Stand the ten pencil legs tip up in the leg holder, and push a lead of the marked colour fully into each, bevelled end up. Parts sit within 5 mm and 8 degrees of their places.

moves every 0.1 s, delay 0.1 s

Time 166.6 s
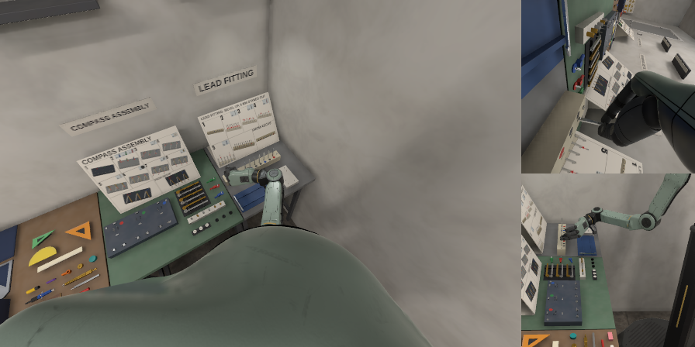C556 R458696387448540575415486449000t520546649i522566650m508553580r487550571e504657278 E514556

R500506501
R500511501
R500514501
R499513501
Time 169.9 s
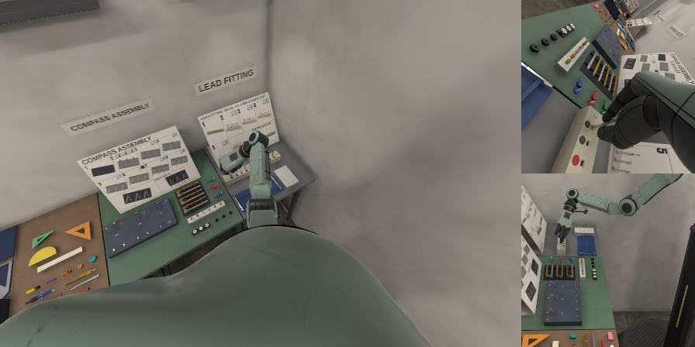C556 R457699389482596519410491458000t519542649i521571650m508552590r487549579e498641307 E514556

R498498502489500493500
R500499501494500496500
hold
hold
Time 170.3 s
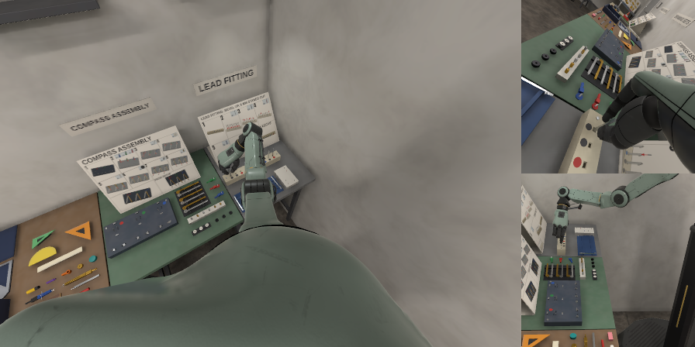C556 R457698389491599505409493458000t519542649i521571650m508552590r487549579e495630319 E514556

hold
Rt500501500i500498500
Rt500504500i501495500
Rt500505500i501494500
Rt500505500i501494500
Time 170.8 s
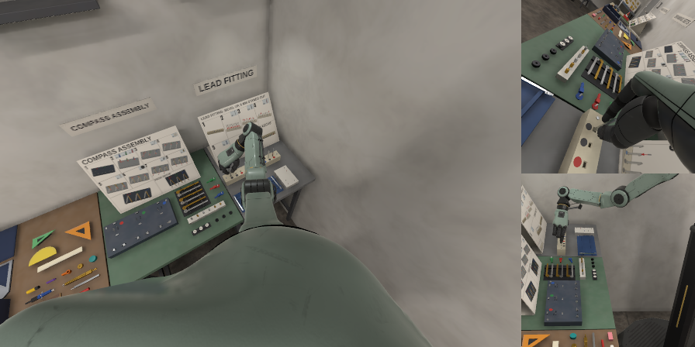C556 R457699389491599505409493458000t519543649i522569651m508552590r487549579e495630319 E514556

Rt500501499i500497499
Rt501505498i501494497m500500499r500500499
Rt501509497i501491496m500499496r500500496
Rt502512496i502491496
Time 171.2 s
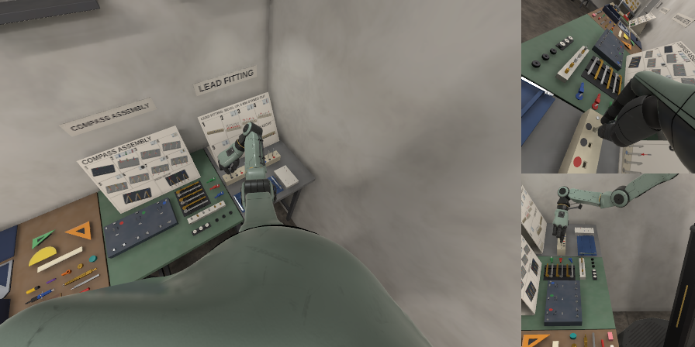C556 R457698389490599505409493458000t519544649i522565651m508552590r487549579e495630319 E514556

Rm500500496r500500496
Ri502490497m500500496r500500497
Rt501509497m500500496r500500497
Ri501489496m500500496r500501497
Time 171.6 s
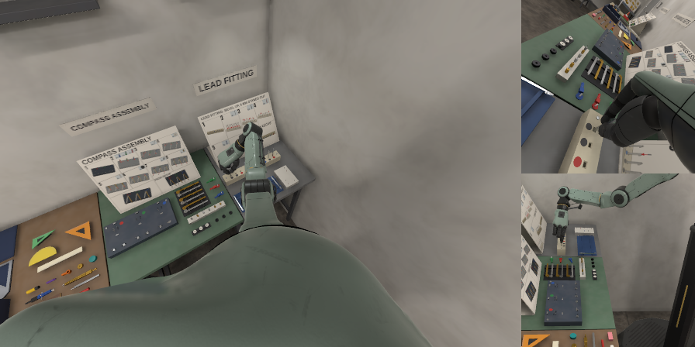C556 R457699389490599505409493458000t519547648i523566651m508552584r487549574e495630319 E514556

hold
Rm500500496r500501497
R500497500
R500494500t502510497m500501497r500501497
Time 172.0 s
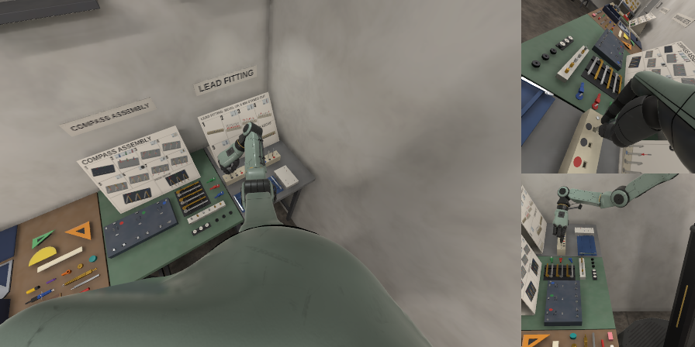C556 R457699389490599505409493458000t519546648i522565650m508552579r487550570e495630319 E514556

R500490500
R500486500
R500486500m500501499r500501499
R500490499
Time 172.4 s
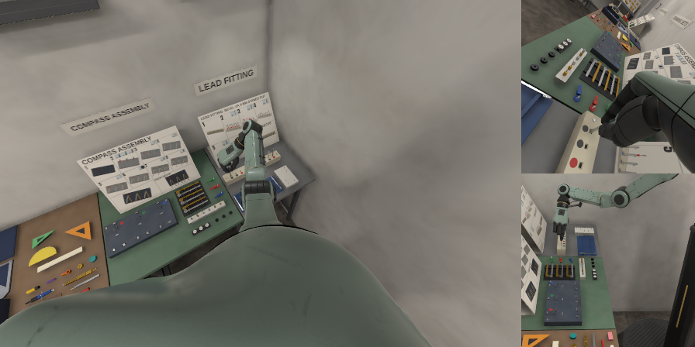C556 R457694389490599505409493458000t519546648i522565650m508553577r487551568e495631318 E514556

R500494500
hold
hold
R500493500
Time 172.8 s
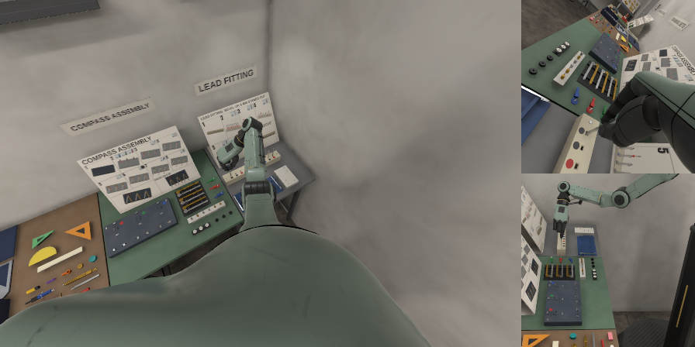C556 R457691389490599505409493458000t519546648i522565650m508554576r487552567e495631318 E514556

R500487500499501500500
R501488499499506500500
R502493499500512500500
R504497499500520500500
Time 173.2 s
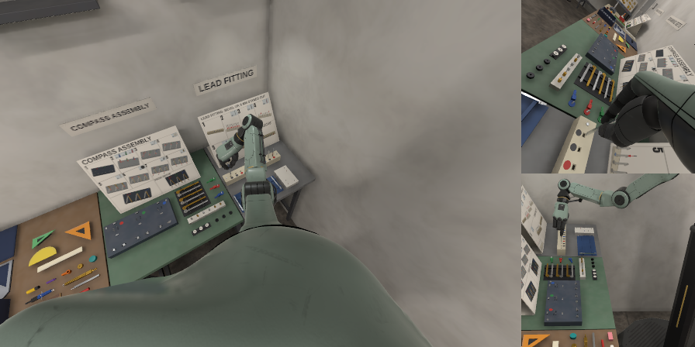C556 R457687389491599505408493462000t519546648i522565650m508554576r487552567e495632317 E514556

R505499499500527500500
R506500498500529500500
R506501498500530500500
R506501498500531500500
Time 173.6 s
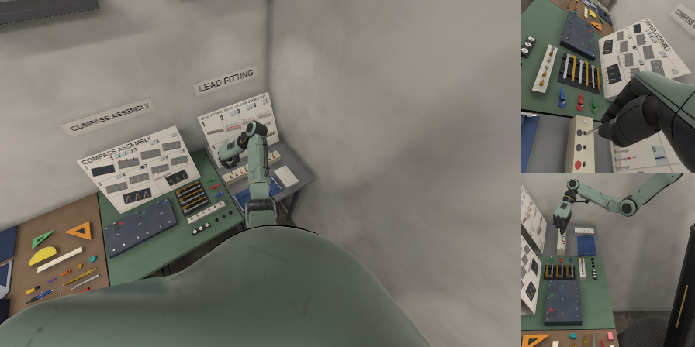C556 R459686389494600507400494498000t519546648i522565650m508554576r487552567e497642305 E514556

R505500499501531500500
R505500499501530500500
R505500500501530500500
R505501500500531500500
